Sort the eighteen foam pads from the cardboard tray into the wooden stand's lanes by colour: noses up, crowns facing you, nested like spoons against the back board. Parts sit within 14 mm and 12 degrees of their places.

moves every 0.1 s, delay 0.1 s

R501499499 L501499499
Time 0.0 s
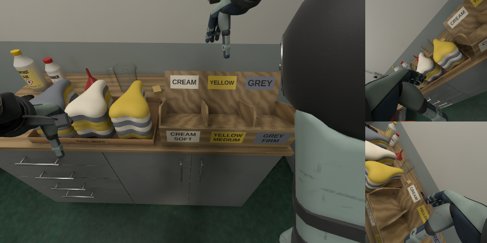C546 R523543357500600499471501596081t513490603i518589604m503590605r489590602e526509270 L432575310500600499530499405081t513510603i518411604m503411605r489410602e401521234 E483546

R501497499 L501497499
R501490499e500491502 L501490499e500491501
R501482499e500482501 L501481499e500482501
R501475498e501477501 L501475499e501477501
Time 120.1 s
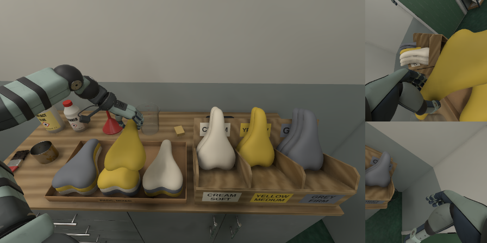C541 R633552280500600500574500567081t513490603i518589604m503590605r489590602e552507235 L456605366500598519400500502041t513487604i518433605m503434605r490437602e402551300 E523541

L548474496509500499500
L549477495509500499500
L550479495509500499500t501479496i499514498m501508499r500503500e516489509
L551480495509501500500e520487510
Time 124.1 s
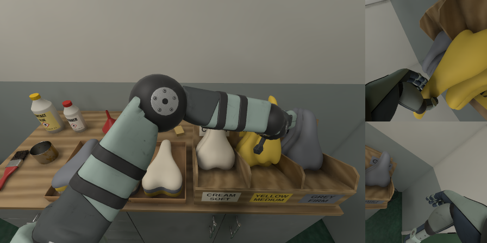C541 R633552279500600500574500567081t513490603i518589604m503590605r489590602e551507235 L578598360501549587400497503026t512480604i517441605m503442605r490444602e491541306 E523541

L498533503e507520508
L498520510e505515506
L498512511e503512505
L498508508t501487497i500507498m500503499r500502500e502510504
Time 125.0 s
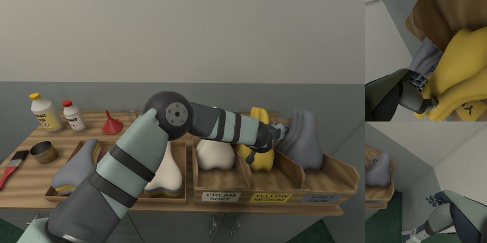C541 R633552279500600500574500567081t513490603i518589604m503590605r489590602e551507235 L577610364501548588400497503031t512483604i518439605m503440605r490443602e493548309 E523541

Lt500502500i500497500m500497500r500497500
Lt500507500i500493500m500492500r500491500
Lt500511501i500489500m500489500r500488500
Lt500512500i500488500m500488500r500486500
Lt500511500i500489500m500489500r500487500
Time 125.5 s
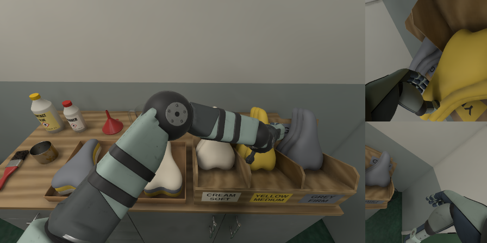C541 R633552279500600500574500567081t513490603i518589604m503590605r489590602e551507235 L577610364501548588400497503047t512490604i518430605m503431605r490433602e493548309 E523541

Li500494500
Li500498500
hold
hold
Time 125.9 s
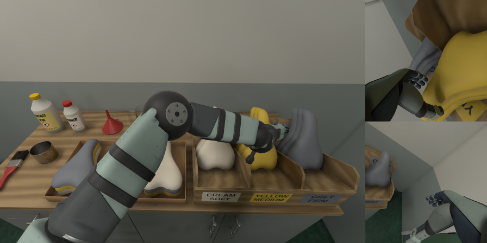C541 R633552279500600500574500567081t513490603i518589604m503590605r489590602e551507235 L577610364501548588400497503064t512499604i518422605m503423605r490422602e493548309 E523541

hold
L499493493t501502500i500498500m500498500r500498500
L497486487t501503500i500496500m500496500r500496500
L492479479
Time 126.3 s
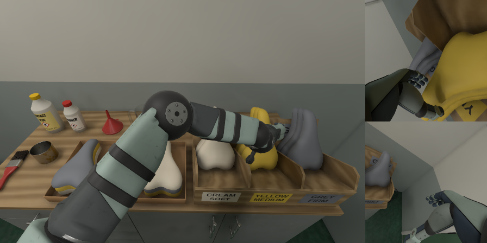C541 R633552279500600500574500567081t513490603i518589604m503590605r489590602e551507234 L578608363501548588400497503066t513500604i518422605m503422605r490421602e492546308 E523541

L483478475499500500500i500498500
L467486479497499500500
L452496488495499500500e461482510
L445502494493500500500e453487514
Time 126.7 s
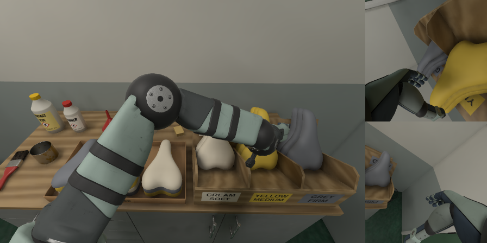C541 R633552279500600500574500567081t513490603i518589604m503590605r489590602e551507235 L568602354501550586400497503071t513502604i518419605m503419605r490418602e481536309 E523541

L444504498492500500500e450489512
L444504499491499501500e449493509
L445504499490499501500
L445504501490500500500
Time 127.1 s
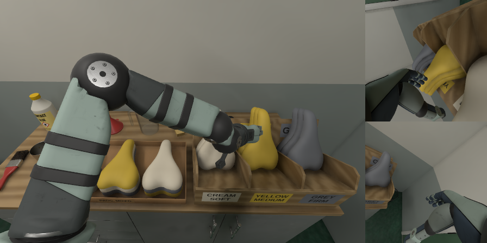C541 R633552279500600500574500568081t513490603i518589604m503590605r489590602e551507235 L548603353501559581400497503071t513502604i518419605m503419605r490418602e465532311 E523541

L445504503490500500500
L445505504489499500500
L445506505489499500500
L445506506489500500500e443517493
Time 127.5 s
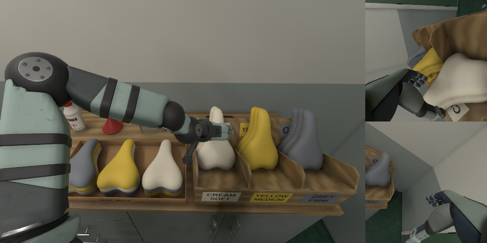C541 R633552279500600500574500567081t513490603i518589604m503590605r489590602e551507235 L525606354500571571400498503071t513502604i518419605m503419605r490418602e440533312 E523541

L446506506489500501500e446520490
L447507506488499501500e452522488
L447507507488499500500
L447507508488499500500
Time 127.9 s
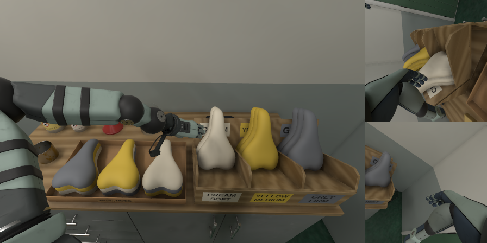C541 R633552280500600500574500567081t513490603i518589604m503590605r489590602e552507235 L499610356500583556400498503071t513502604i518419605m503419605r490418602e412544306 E523541

L447508508488499501500
L447510508488499501500
L448510509487500500500
L448511510487500500500
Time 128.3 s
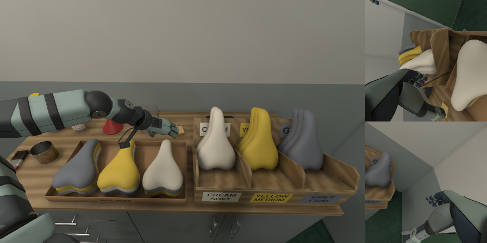C541 R633552280500600500574500567081t513490603i518589604m503590605r489590602e552507235 L476614359500592540400499502071t513502604i518419605m503419605r490418602e400553299 E523541

L448512510488499501500
L449515510488499501500
L451517510487499501500
L454521509488500501500
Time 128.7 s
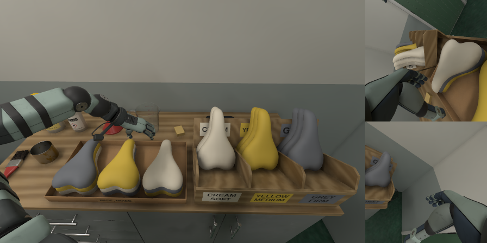C541 R633552280500600500574500567081t513490603i518589604m503590605r489590602e552507235 L454620363500598522400500502071t513502604i518419605m503419605r490418602e398556298 E523541

L459523509490500501500
L472523506493500501500
L485519502496500500500
L494511499
